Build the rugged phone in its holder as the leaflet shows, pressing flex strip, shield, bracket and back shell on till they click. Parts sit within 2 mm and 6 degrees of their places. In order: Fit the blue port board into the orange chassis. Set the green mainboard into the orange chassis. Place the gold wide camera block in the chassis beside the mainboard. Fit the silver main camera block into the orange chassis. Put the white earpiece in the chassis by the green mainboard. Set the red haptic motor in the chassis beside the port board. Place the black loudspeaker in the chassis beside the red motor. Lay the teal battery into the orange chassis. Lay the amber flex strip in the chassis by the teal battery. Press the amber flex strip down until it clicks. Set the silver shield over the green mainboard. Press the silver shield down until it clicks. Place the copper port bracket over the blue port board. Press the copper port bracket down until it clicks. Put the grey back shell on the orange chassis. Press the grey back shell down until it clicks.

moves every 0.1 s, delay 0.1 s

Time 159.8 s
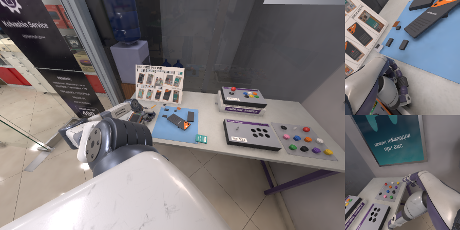C546 R617564265518557580598493482096t515488623i521606624m504606625r487607622l472604602e613562158 L455669397500599490428493430013t517473606i518434608m507456570r490460562l479461556e407595315 E557546

Lt500497499m500500497r500500497l500499498
hold
L500500500m500500497r500499498
L500498500m500499498l500499499
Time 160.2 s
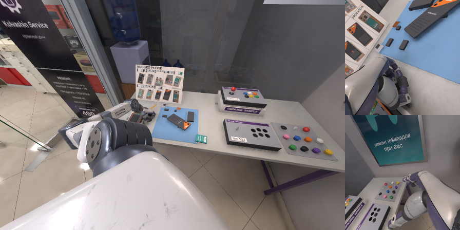C546 R617564265518557580598493482096t515488623i521606624m504606625r487607622l472604602e613562158 L455669397500599490428493431013t517473606i518434608m507456566r490460559l479460553e407595315 E557546

L500489500
L500477500
L491471497499494498500r499499499e491495487
L475474490497484496500e492511469
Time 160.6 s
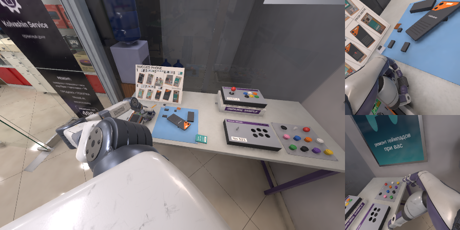C546 R617564265518557580598493482096t515488623i521606624m504606625r487607622l472604602e613562157 L455662397501599490429493430013t517473607i518434608m507455564r490459558l479459553e404592312 E557546

L460483483496476495500e493520455
L452492480496472494500e498523451
L448499478496470494500e501521451
L449502478497469493500e501515454
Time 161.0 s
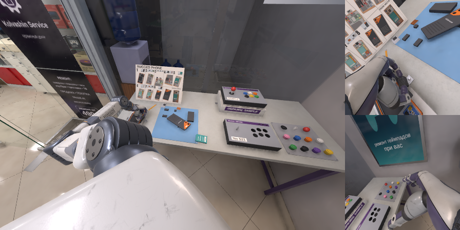C546 R617564265518557580598493482096t515488623i521606624m504606625r487607622l472604602e613562158 L439656390513598487456494410013t517473607i518434608m507455564r490458557l478459552e403601293 E557546

L456504481498473494500e501509462
L465509484499479495500
L478510490499487497500
L491507496
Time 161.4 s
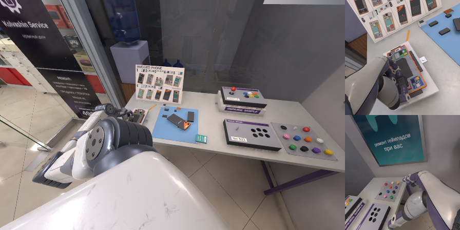C546 R617564265518557580598493482096t515488623i521606624m504606625r487607622l472604602e613562158 L422659382525596491490494401013t517473607i518434608m507455564r490458557l478459552e404604281 E557546

hold
hold
L500500500
hold
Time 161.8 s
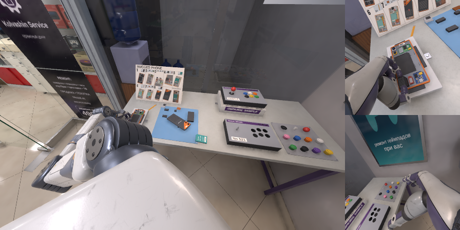C546 R617564265518557580598493482096t515488623i521606624m504606625r487607622l472604602e613562157 L421660382525596491492493401013t517473607i518434608m507455564r490458557l478459552e404604280 E557546

hold
L500504501500501498500
L500507501500501496500
L500507501
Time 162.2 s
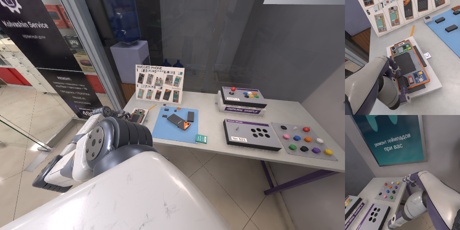C546 R617564265518557580598493482096t515488623i521606624m504606625r487607622l472604602e613562158 L421661382528596491491493401013t517473607i518434608m507455564r490458557l478459552e405605281 E557546

L500504501
L500502500
L500501500500501500500
L499500501
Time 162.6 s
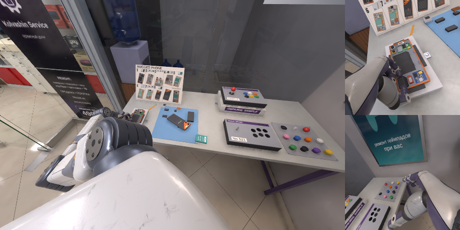C546 R617564265518557580598493482096t515488623i521606624m504606625r487607622l472604602e613562158 L421662382529595491490493401013t517473607i518434608m507455564r490458557l478459552e405606281 E557546

L499500502
L500501501502499503500
L500501500503499506500t500498499
L500500499502500505500t500499500i500501500
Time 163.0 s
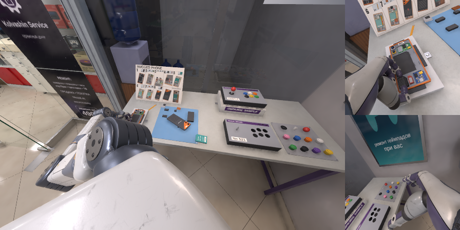C546 R617564265518557580598493482096t515488623i521606624m504606625r487607622l472604602e613562157 L421662383525597493491495401013t517473607i518434608m507455564r490458557l478459552e405606281 E557546

Lt500501500i500499500
Lt500503500i500497500
hold
Li499497500m500501504r500500502l500501502
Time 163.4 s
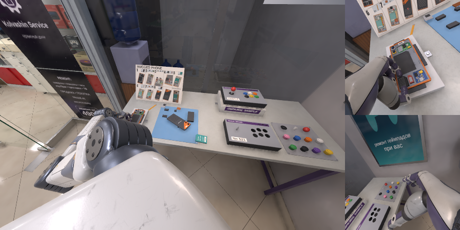C546 R617564265518557580598493482096t515488623i521606624m504606625r487607622l472604602e613562158 L421662382523597493491496401016t517475607i518432608m507455564r490458557l478459552e405606280 E557546

Lm500500506r500500504l501502503
Lm500500506r500501503l500502505
Lm500500505r500500502
Lm500501504r500500502l500500503
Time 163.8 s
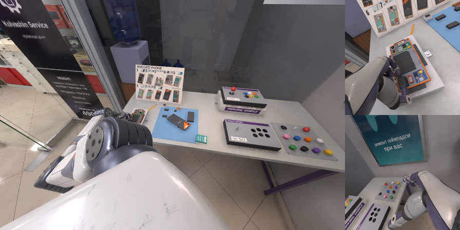C546 R617564265518557580598493482096t515488623i521606624m504606625r487607622l472604602e613562158 L421662382523597493491496401018t517476607i517430608m507456571r490459561l478461557e405606280 E557546

Lr500500502
L500499500r500500502l501500502
L500494500r500500502
L500486500r500500502
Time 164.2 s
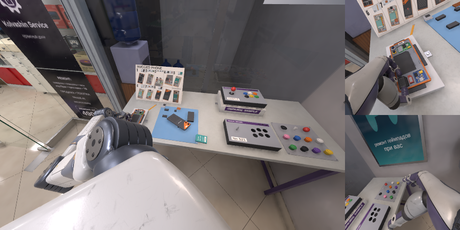C546 R617564265518557580598493482096t515488623i521606624m504606625r487607622l472604602e613562158 L421662382523597493491496401017t517476607i517430608m507457574r490459564l479461559e405605280 E557546

L500477500
L500473500m500500501e501502498
L500482500r500501501e505506499
hold
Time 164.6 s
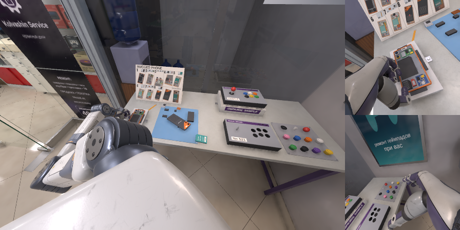C546 R617564265518557580598493482096t515488623i521606624m504606625r487607622l472604602e613562158 L421653383523597494491496401017t517476607i517430608m507457574r490459565l479461560e405605280 E557546

hold
hold
hold
Lt500502504i500497505m499500504
Lt500511513i500485514m499495522
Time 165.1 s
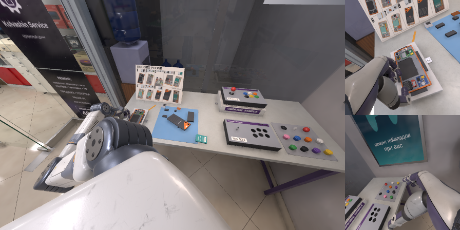C546 R617564265518557580598493482096t515488623i521606624m504606625r487607622l472604602e613562157 L421653382523597493491496401017t517476607i517430608m507457575r490460566l479461560e405605280 E557546

Lt501524517i503473516m498472543
Lt501531512i505471510m499448544
Lt500526504i506480502m500449527
Lt497514499i505492499m503463508
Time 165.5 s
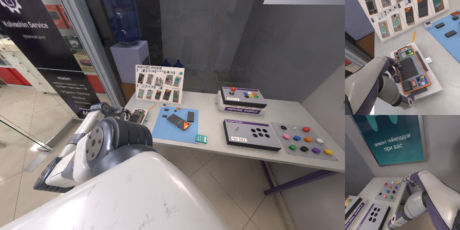C546 R617564265518557580598493482096t515488623i521606624m504606625r487607622l472604602e613562157 L421653382523597493491496401078t518503625i520399625m504421623r490460566l479461560e405605280 E557546

Li503498499m502482500
Li501499500
L502499500t499494501i500507501m500507500
L512496497501500501500t499489501i500516501m500512500
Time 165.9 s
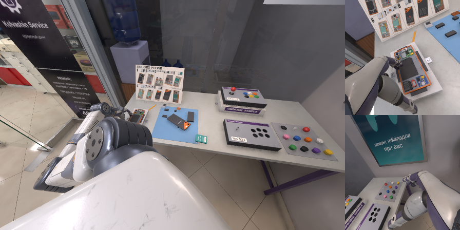C546 R617564265518557580598493482096t515488623i521606624m504606625r487607622l472604602e613562158 L421653383523597493491496401096t516512623i524394624m506395625r490460566l479461560e405605280 E557546

L525493494501501502500t500485501m500512500
L542494490501502503500t500487500i500510500m500510500
L555498487501502503500t500496500i500499500m500503500
L563500485501502503500t500497500i500502500m500504500
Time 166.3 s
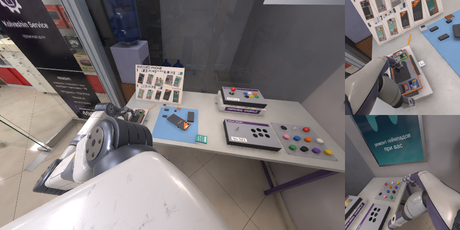C546 R617564265518557580598493482096t515488623i521606624m504606625r487607622l472604602e613562158 L434651380520598494489497401070t515496624i524411625m506410625r490460566l479461560e407608277 E557546

L564500485501502504500t500496500i500503500m500501500
L563500485501502504500t500490500i500506500m500504500r500500497l500499498
L563500485501503503500t500498500i500501500m500501500r500500501l500499500
L563500485501503503500t500502500i500499500m500501500r500500501
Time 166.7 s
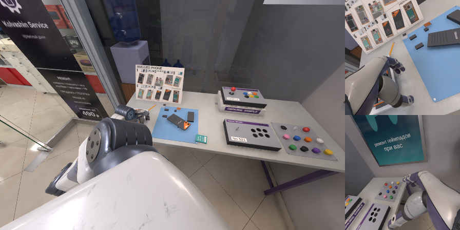C546 R617564265518557580598493482096t515488623i521606624m504606625r487607622l472604602e613562158 L460651373514599496486498401061t515490624i524415626m506412625r490460564l479461559e414615278 E557546

L563501485501502504500l500500501
L562500485501502504500
L562500486501502504500
L563500485501503504500
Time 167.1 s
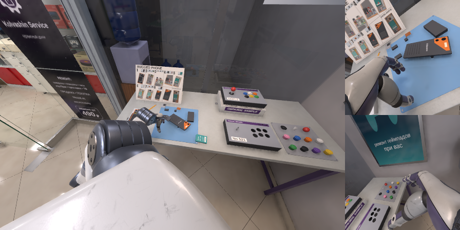C546 R617564265518557580598493482096t515488623i521606624m504606625r487607622l472604602e613562158 L485651367509600497483499401065t515493624i524413626m506413625r490460566l478460559e426625285 E557546

L564500485501503504500
L562501485501502504500
L563501485501502503500
L562500485501502503500
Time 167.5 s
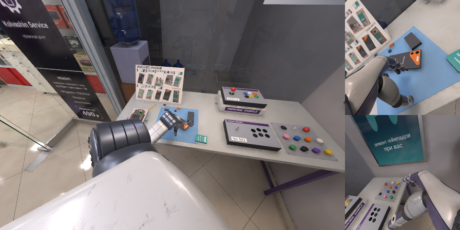C546 R617564265518557580598493482096t515488623i521606624m504606625r487607622l472604602e613562158 L512651361503600499481499402065t515493624i524413626m506413625r490460566l478460559e444633293 E557546

L563500485501503504500
L564502485501503504500
L560505485501502503500
L543515489501501502500
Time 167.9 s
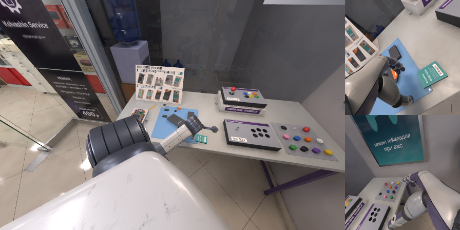C546 R617564265518557580598493482096t515488623i521606624m504606625r487607622l472604602e613562158 L538652355497600501477500403065t515493624i524413626m506413625r490460566l478460559e466636298 E557546

L525523493501501501500e511500504
L509519498e498499506
hold
L499502500
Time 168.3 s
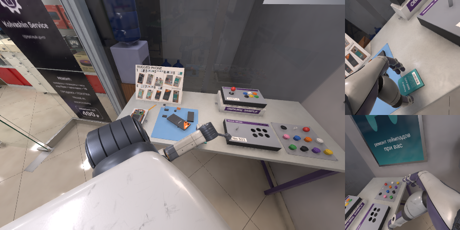C546 R617564265518557580598493482096t515488623i521606624m504606625r487607622l472604602e613562158 L547658352495600502476501403065t515493624i524413626m506413625r490460566l478460559e469636299 E557546

hold
hold
hold
L500507504
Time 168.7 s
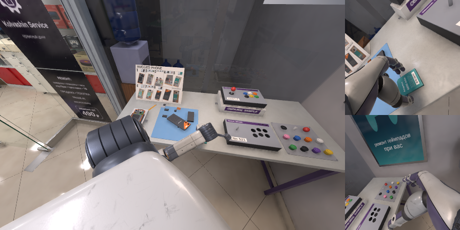C546 R617564265518557580598493482096t515488623i521606624m504606625r487607622l472604602e613562158 L547659352496600502476501403065t515493624i524413626m506413625r490460566l478460559e469636299 E557546

L501514507
L501516506
L501514503
L500508501
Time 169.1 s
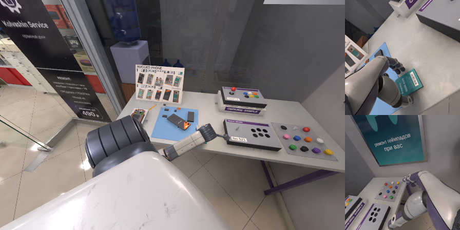C546 R617564265518557580598493482096t515488623i521606624m504606625r487607622l472604602e613562157 L547664354496600501476500403065t515493624i524413626m506413625r490460566l478460559e468636298 E557546

L500503500
hold
Lt500495500i500505500m500505500
hold
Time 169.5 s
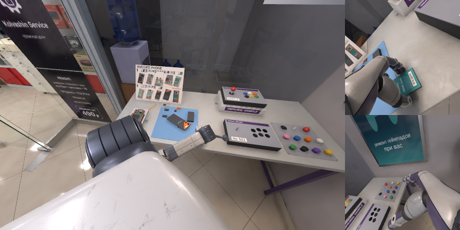C546 R617564265518557580598493482096t515488623i521606624m504606625r487607622l472604602e613562158 L547665354496600502476501403064t515493624i524414626m506413625r490460566l478460559e468636298 E557546

Lt500495500m500505500
Lt500496500i500505500m500505500
Lt500496500i500505500m500505500
Lt500501500i500505500m500505500
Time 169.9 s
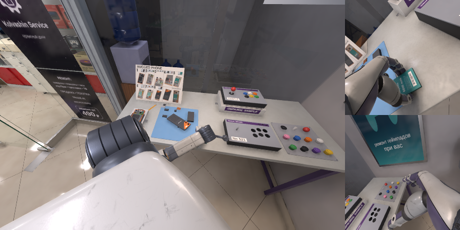C546 R617564265518557580598493482096t515488623i521606624m504606625r487607622l472604602e613562158 L547665354496600502476501403054t515488625i524419626m506419625r490460566l478460559e468636298 E557546

Lt500498500i500501500m500501500
Lt500495500r500500498l501500498
Lr500500497
Lt500494500i500501500m500502500l501500497
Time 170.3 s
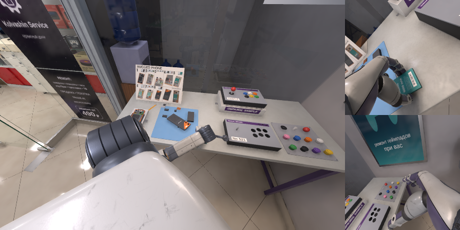C546 R617564265518557580598493482096t515488623i521606624m504606625r487607622l472604602e613562158 L547665354496600502476501403053t515488625i524420626m506420626r490460564l479460558e468636298 E557546

Li500502500r500500497
Lm500503499r500499498l500500498
Lr500499498
hold
L500498500
L500493500
